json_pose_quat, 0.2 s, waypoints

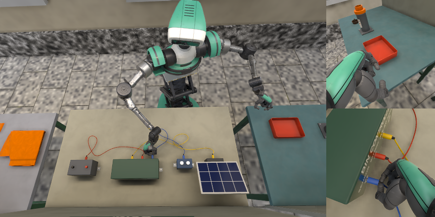R 576 -429 29, 56 18 -81, -31 -86 -41, 0, tips 17 38 105, 18 55 109, 7 45 65, -10 41 58, -22 41 52. L 567 372 162, 41 -23 -88, -50 -87 -1, 16, tips 17 -25 106, 17 -69 108, 6 -44 74, -10 -41 66, -22 -39 60. Base. Camera 819 -400 1211, -43 12 -90, 33 94 -3
{"right": {"position": [0.576, -0.429, 0.029], "rotation": [0.161, -0.927, 0.213, -0.265], "gripper": 0.000, "thumb": [0.017, 0.038, 0.105], "index": [0.018, 0.055, 0.109], "middle": [0.007, 0.045, 0.065], "ring": [-0.010, 0.041, 0.058], "little": [-0.022, 0.041, 0.052]}, "left": {"position": [0.567, 0.372, 0.162], "rotation": [0.060, 0.938, -0.249, 0.235], "gripper": 0.016, "thumb": [0.017, -0.025, 0.106], "index": [0.017, -0.069, 0.108], "middle": [0.006, -0.044, 0.074], "ring": [-0.010, -0.041, 0.066], "little": [-0.022, -0.039, 0.060]}, "base": [0.000, 0.000, 0.000]}

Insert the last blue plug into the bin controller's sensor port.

{"right": {"position": [0.588, -0.431, 0.031], "rotation": [0.162, -0.926, 0.210, -0.268], "gripper": 0.001, "thumb": [0.019, 0.047, 0.101], "index": [0.021, 0.042, 0.101], "middle": [0.007, 0.045, 0.063], "ring": [-0.010, 0.042, 0.056], "little": [-0.022, 0.042, 0.051]}, "left": {"position": [0.569, 0.372, 0.161], "rotation": [0.060, 0.938, -0.249, 0.234], "index": [0.017, -0.069, 0.107], "little": [-0.021, -0.039, 0.060]}, "base": [0.000, 0.000, 0.001]}
